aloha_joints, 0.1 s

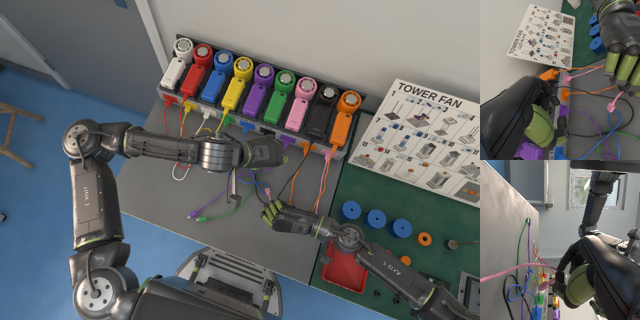R joints 70 61 -95 127 -21 17 32, 357 -25 99, 55 68 -49, -59 73 34, 0, tips 18 39 106, 19 53 107, 7 44 64, -10 42 57, -22 41 52. L joints 89 38 -79 121 68 -63 22, 441 18 168, 24 1 -97, -47 88 -11, 10, tips 17 -29 106, 17 -65 108, 6 -43 74, -10 -40 66, -21 -39 60. Torso joints 341. Base. Camera 176 1 951, 30 10 -95, 35 -94 1
[1.555, 0.666, -1.371, 2.106, 1.189, -1.103, 0.379, 0.11, 0.017, -0.029, 0.106, 0.017, -0.065, 0.108, 0.006, -0.043, 0.074, -0.010, -0.040, 0.066, -0.021, -0.039, 0.060, 1.217, 1.073, -1.652, 2.220, -0.371, 0.292, 0.550, 0.00, 0.018, 0.039, 0.106, 0.019, 0.053, 0.107, 0.007, 0.044, 0.064, -0.010, 0.042, 0.057, -0.022, 0.041, 0.052, 0.341, 0.000, 0.000, 0.000]

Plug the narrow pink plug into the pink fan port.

[1.555, 0.663, -1.374, 2.111, 1.237, -1.150, 0.364, 0.11, 0.017, -0.029, 0.107, 0.017, -0.065, 0.108, 0.006, -0.043, 0.074, -0.010, -0.040, 0.066, -0.021, -0.039, 0.060, 1.206, 1.071, -1.648, 2.216, -0.370, 0.293, 0.543, 0.00, 0.018, 0.043, 0.104, 0.019, 0.050, 0.106, 0.007, 0.044, 0.065, -0.011, 0.042, 0.057, -0.021, 0.041, 0.052, 0.343, 0.000, 0.000, 0.000]
